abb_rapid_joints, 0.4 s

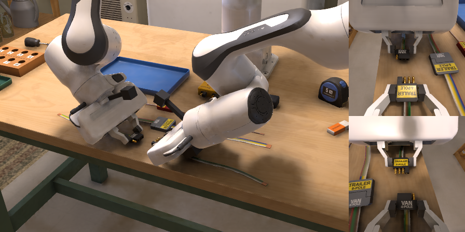R joints -55 40 34 128 34 46 36, 518 -408 22, -1 77 -63, 100 1 0, 32. L joints 28 75 44 73 52 3 69, 505 -320 25, 3 -82 -57, -100 -3 0, 32. Camera 1194 218 637, -68 -50 -53, -57 82 -4
T_ROB_R: MoveAbsJ [-55.5,40.4,34.1,128.5,34.0,45.7,35.6], vmax, fine, tool0;
T_ROB_R: g_MoveTo 32.2;
T_ROB_L: MoveAbsJ [28.2,75.0,44.3,73.5,51.8,3.5,69.3], vmax, fine, tool0;
T_ROB_L: g_MoveTo 32.5;

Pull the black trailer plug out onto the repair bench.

T_ROB_R: MoveAbsJ [-55.4,41.5,33.9,128.5,34.9,44.2,35.2], vmax, fine, tool0;
T_ROB_R: g_MoveTo 0.3;
T_ROB_L: MoveAbsJ [30.8,73.7,39.9,73.5,51.4,4.2,73.4], vmax, fine, tool0;
T_ROB_L: g_MoveTo 22.7;
